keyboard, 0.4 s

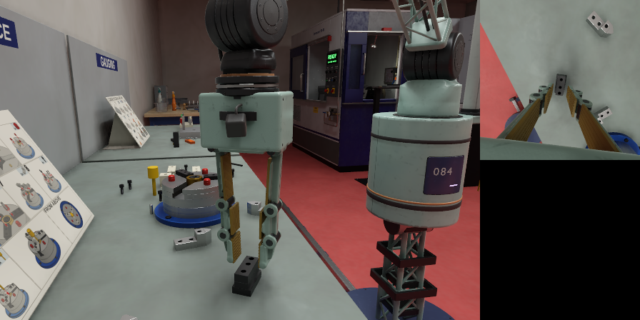R 12 248 471, 0 100 0, -94 0 35, 39. Camera 307, 0 22 98, 100 1 0

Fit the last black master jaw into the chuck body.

> f9
